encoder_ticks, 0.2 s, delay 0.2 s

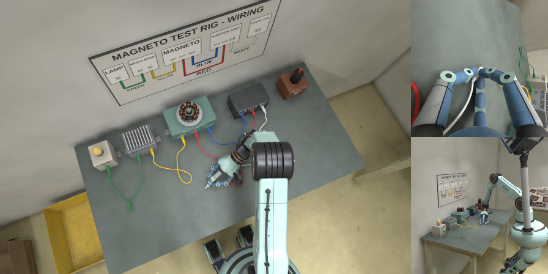R joints 22 45 107 -135 -70 75, 346 11 837, -25 77 -58, 75 53 40, 5, tips 0 -12 146, 6 3 144, -11 9 146. Torso joints 259. Base. Camera 179 115 2003, 29 -13 -95, -38 -93 1
2299,2564,3267,507,1252,2897,5,0,-12,146,6,3,144,-11,9,146,259,0,0,2048

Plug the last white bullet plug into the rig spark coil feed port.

2318,2543,3255,487,1223,2912,0,0,-10,144,7,4,144,-8,3,144,259,0,0,2048
